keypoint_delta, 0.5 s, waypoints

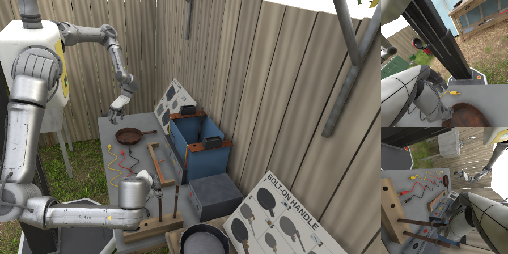R -59 689 659, 60 71 37, -53 1 85, 2, tips 16 37 135, 17 62 136, 7 48 73, -11 44 65. L -360 763 1266, 0 100 0, 55 0 83, 45, tips 14 -20 134, 25 -81 135, 6 -82 135, -11 -82 131. Base. Camera 918, 5 52 85, 100 -9 0

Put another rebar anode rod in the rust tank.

R500500500504500494496500506t499497500i499506499m500500502r500500505 L500500500503500504498500496t500500500i500500500m500499500r500500500 B500500500
